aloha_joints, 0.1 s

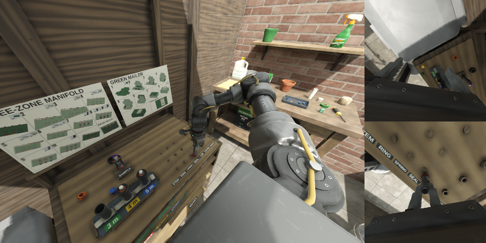R joints 98 62 -122 114 -66 -6 74, 419 -428 102, 0 0 -100, 91 -41 0, 18. L joints 141 46 -132 121 -72 27 -150, 441 352 346, 0 0 -100, 80 -60 0, 110. Torso joints 816. Base. Camera 115 -56 692, 58 -51 -64, -66 -75 0
[2.453, 0.803, -2.296, 2.104, -1.250, 0.475, -2.626, 1.00, 1.715, 1.079, -2.121, 1.991, -1.157, -0.107, 1.295, 0.17, 0.816, 0.000, 0.000, 0.000]

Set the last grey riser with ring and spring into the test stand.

[2.453, 0.804, -2.296, 2.104, -1.250, 0.475, -2.626, 1.00, 1.719, 1.081, -2.120, 1.994, -1.161, -0.105, 1.297, 0.12, 0.816, 0.000, 0.000, 0.000]
